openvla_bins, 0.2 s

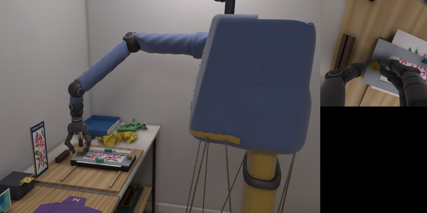R -465 251 1635, -2 96 27, 99 -1 13, 36, tips 0 -30 177, 15 29 178, -15 29 178. Base. Camera 778, 2 -96 -27

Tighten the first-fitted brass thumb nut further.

128 128 128 128 128 128 58 128 130 128 128 127 128 128 127 128 128 128 128
